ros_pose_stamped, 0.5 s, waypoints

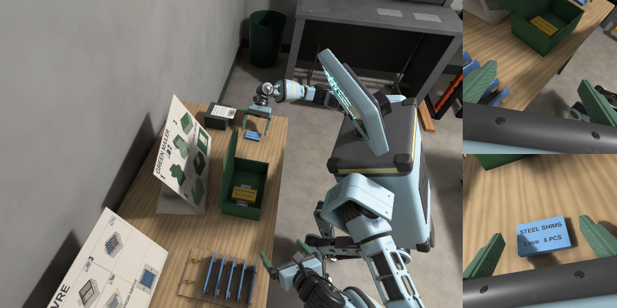R 582 -90 887, -13 81 -57, 99 16 0, 101. L 261 483 1033, 61 -60 -53, -70 -71 0, 110. Base. Camera 270 843 1833, 27 -59 -76, -90 -44 2
right_pose: {position: {x: 0.5819, y: -0.0903, z: 0.8874}, orientation: {x: -0.574, y: -0.674, z: -0.303, w: 0.354}}
right_gripper: {position: 0.1010}
left_pose: {position: {x: 0.2605, y: 0.4828, z: 1.0331}, orientation: {x: 0.809, y: -0.330, z: 0.451, w: 0.184}}
left_gripper: {position: 0.1100}
base: {forward: 0.0000, left: 0.0000, turn_left: 0.000}

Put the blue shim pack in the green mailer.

right_pose: {position: {x: 0.5796, y: -0.0784, z: 0.8660}, orientation: {x: -0.574, y: -0.674, z: -0.303, w: 0.353}}
left_pose: {position: {x: 0.2604, y: 0.4828, z: 1.0331}, orientation: {x: 0.809, y: -0.330, z: 0.451, w: 0.184}}
